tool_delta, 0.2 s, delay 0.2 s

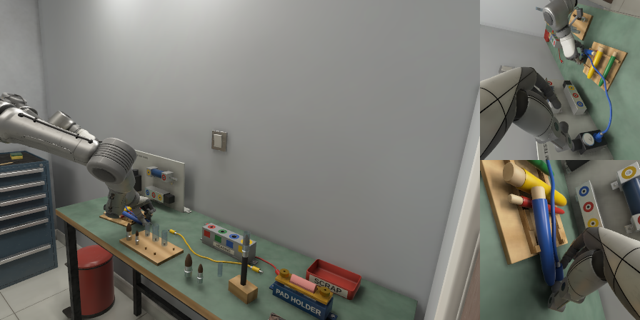R -366 561 1147, 43 90 7, -7 -5 100, 13, tips 16 30 122, 18 71 124, 7 47 80, -11 44 71. L -660 323 1335, 37 77 52, -82 0 58, 13, tips 16 -29 122, 18 -71 123, 7 -47 80, -10 -44 71. Base. Camera 567, 1 22 98, 100 -6 0

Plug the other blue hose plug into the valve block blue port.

R507502496500500500500t500500500i500500500m500500500r500500500 L500500500500500500501t500500500i500500500m500499500r500500499 B500500500
